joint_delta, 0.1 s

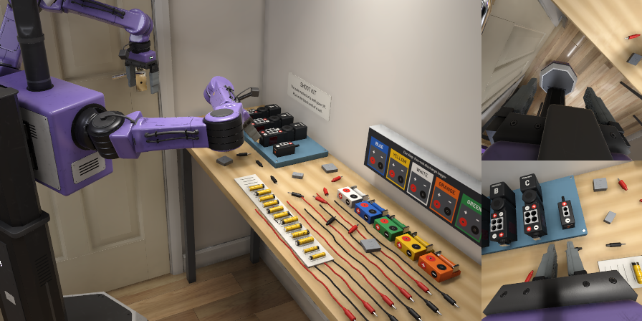R joints 110 67 69 114 33 91 54, 567 -347 103, 52 -29 -81, -49 -87 -1, 22. L joints 154 6 45 95 1 -85 74, 440 20 227, 0 0 -100, 0 -100 0, 94. Torso joints 648. Base. Camera -684 -1182 823, 72 51 -48, 58 -81 1

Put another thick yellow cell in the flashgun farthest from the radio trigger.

R533631491495652564303500 L500499500499500500500500 B500500500
